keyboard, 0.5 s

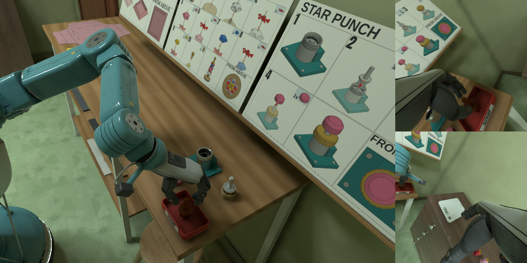R -282 308 178, 0 100 0, 84 0 -54, 96, tips 15 -12 123, 21 106 124, 4 106 125. L 14 509 374, 9 100 1, -98 9 -15, 28, tips 15 -25 124, 24 -69 126, 7 -69 125. Base. Camera 581, 5 64 77, 100 -8 0

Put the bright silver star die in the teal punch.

L> d59 r27 w44
